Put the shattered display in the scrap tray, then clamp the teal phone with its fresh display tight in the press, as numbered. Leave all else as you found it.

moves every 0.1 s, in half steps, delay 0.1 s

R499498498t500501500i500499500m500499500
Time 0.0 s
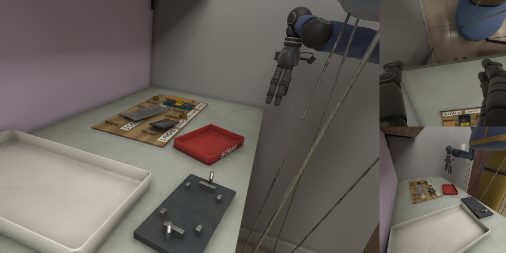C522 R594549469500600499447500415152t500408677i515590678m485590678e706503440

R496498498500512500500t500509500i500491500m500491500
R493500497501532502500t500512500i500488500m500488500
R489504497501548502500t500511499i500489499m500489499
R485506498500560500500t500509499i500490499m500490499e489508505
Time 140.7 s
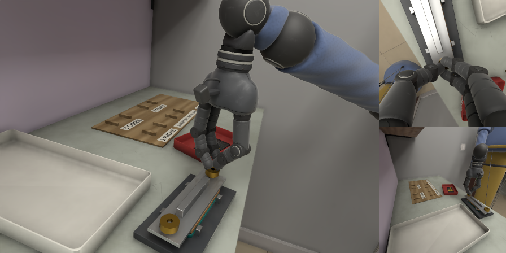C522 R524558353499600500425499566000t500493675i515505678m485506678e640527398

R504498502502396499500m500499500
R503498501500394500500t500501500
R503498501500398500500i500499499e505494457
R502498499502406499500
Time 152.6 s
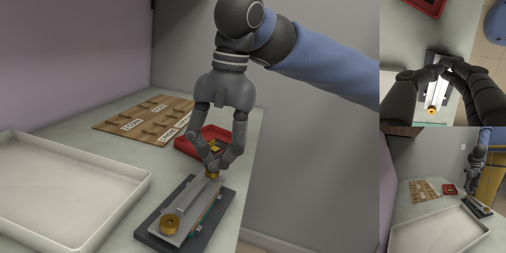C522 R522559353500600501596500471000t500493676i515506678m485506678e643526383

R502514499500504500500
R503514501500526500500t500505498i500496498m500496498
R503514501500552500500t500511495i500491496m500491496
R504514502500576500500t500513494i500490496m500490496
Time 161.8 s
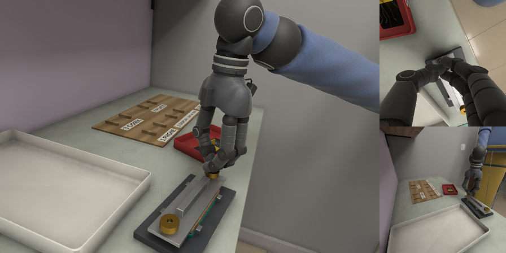C522 R522560354500600500552501414000t500495675i515504677m485504677e642527390

R507514500500602500500
R507514500500604500500
R509514499498604501500e491500538
R508514498498604501500e487498536
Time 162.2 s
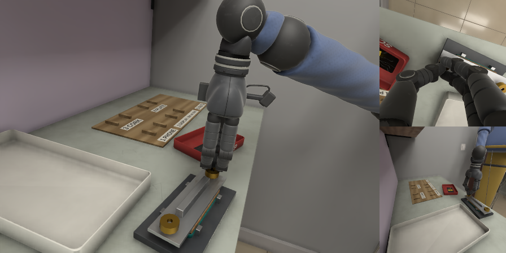C522 R523560354499600501478501402000t500495675i515504677m485504677e641527397

R508514498497602499500e485496530
R507514496499602498500e483496526
R506514494500604500500e482494525
R506514494500604500500e481492523
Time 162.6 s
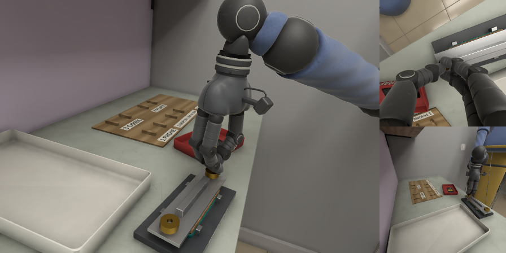C522 R524560354500600500417500444000t500495675i515504677m485504677e637526405

R506514494498602501500e480490521
R504514495498602501500
R503514493500602500500
R501514495500602500500
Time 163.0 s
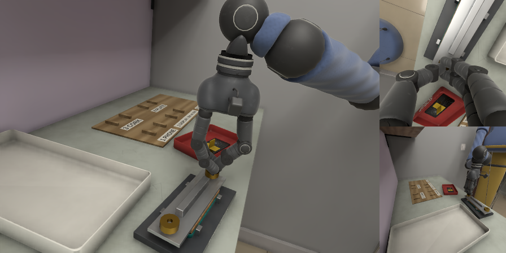C522 R524560353499600500402499517000t500495675i515504677m485504677e631524411

R501514495498602501500
R501514495498604501500
R500514496500602500500
R499514494500600500500m500490496
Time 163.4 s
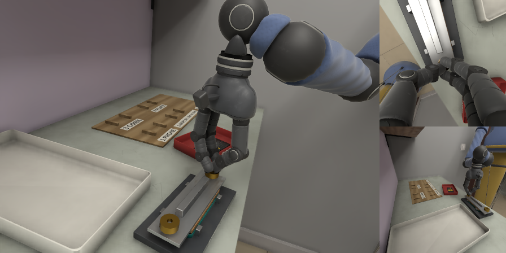C522 R524560353499600501440499580000t500495674i515503677m485504677e624520416

R499514494498600501500t500506498i500495498m500492498e496498493
R500514496498598501500m500494498e510506485
R502514496498596501500t500507497i500494498m500493498e510506485
R502514496498598501500e509506488
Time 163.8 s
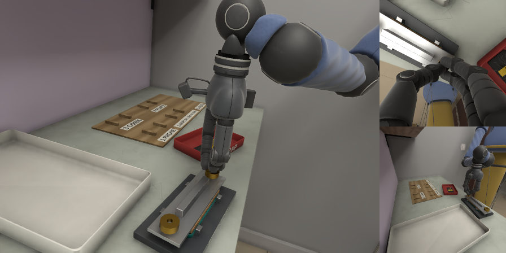C522 R523560353500600501509499600000t500495675i515504677m485505677e620517417

R501514497498600501500t500508496i500493497m500492497e507506489
R501514497498600501500t500507497i500494497m500491497e507506489
R499514498499600503500t500504499i500497499m500495499e507506489
R500514500501598502500t500505498i500496498m500494498e508506490
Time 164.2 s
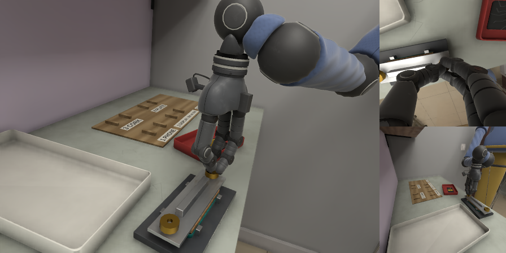C522 R522560353500600500573500568000t500495674i515504677m485505677e619517417

R501514502500590500500i500495498e508506490
R501514502500576500500t500506497m500493498e509506492
R501514502501552502500t500503499i500496499e508504493
R501514502501524502500t500504499m500494499
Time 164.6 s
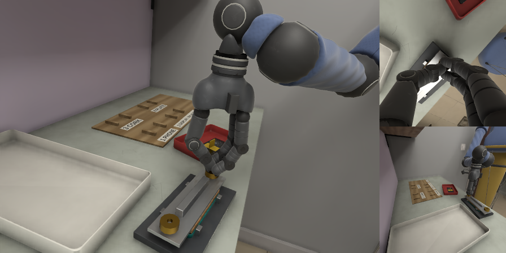C522 R522560353500600500599500515000t500496674i515504677m485506677e620517417

Rt500505498i500495498m500493498
hold
hold
R502498499500500500500t500507497i500494498m500492498
Rt500508496i500493497m500491497
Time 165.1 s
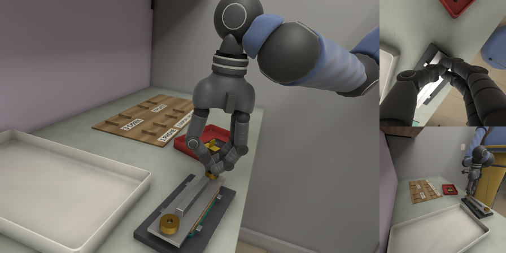C522 R522560353500600500600500509000t500495675i515504677m485506677e620517417

Rt500506497i500494498m500494498
Rt500505498i500495498m500495498
hold
hold
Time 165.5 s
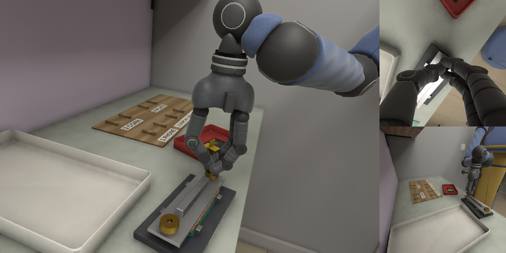C522 R522560353500600500600500509000t500495675i515504677m485505677e620517417

R503498498t500505498i500496498
R503494498e509506488
R502488496500496500500m500496498e517512482
R500486493500474500500t500504498e519512477
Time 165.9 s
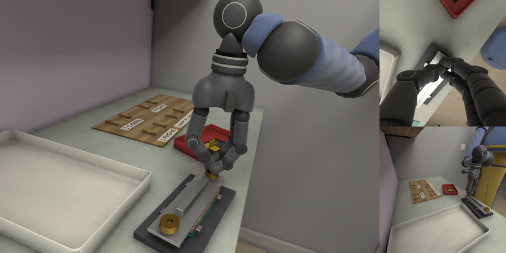C522 R522559353500600500600500510000t500495675i515504677m485505677e621518417

R497486488501448502500
R495490480501422502500
R492496472501404502500t500505497m500495498
R489500467501398502500i500495498
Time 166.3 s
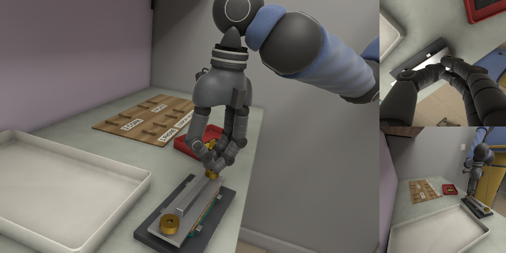C522 R521557350500600500585500552000t500495675i515504677m485505677e624520412

R486498462501398502500t500506497m500494498
R483496457501398502500t500504498i500496498m500496498
R484496454501396502500t500499500i500501500m500501500
R483498452501396502500t500498500
